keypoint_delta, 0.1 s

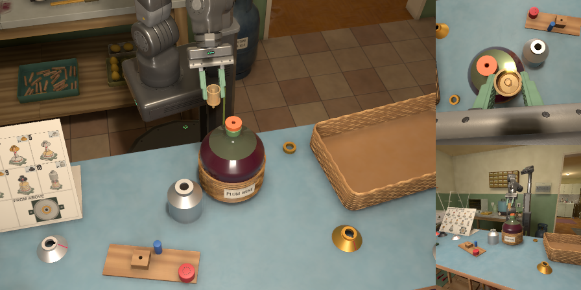R -6 902 891, 9 83 -55, -99 0 -17, 34. Base. Camera 1230, 0 78 62, 100 -1 0

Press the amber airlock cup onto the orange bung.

R500500500489499498509499501
